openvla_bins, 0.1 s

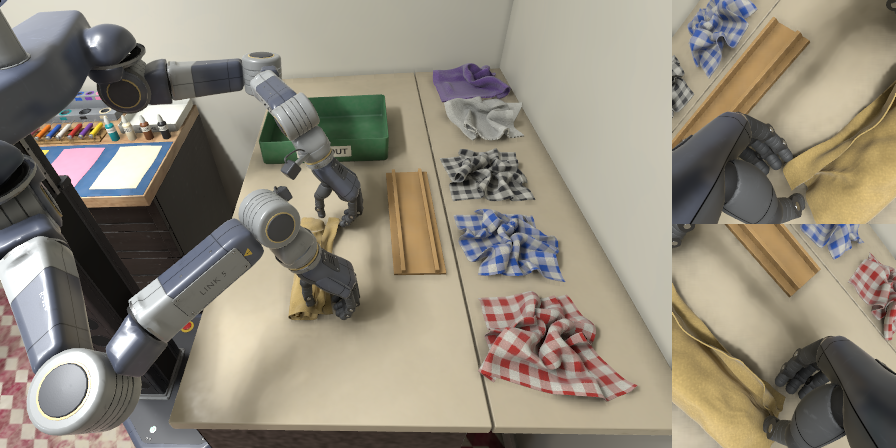R -21 136 744, -18 73 65, 97 2 24, 32, tips 15 23 125, 21 71 125, 4 71 126, -12 71 122, -28 73 109. L -6 -16 900, -18 66 73, -95 -30 4, 34, tips 15 -22 124, 21 -71 125, 4 -71 125, -12 -72 122, -28 -74 109. Base. Camera 641, -7 -72 -70

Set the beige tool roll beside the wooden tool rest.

128 130 125 128 130 126 90 128 128 128 128 128 128 128 128 128 128 128 128 128 128 128 128 125 130 127 130 126 90 128 128 128 128 128 128 128 128 128 128 128 128 128 128 128 128 128 128
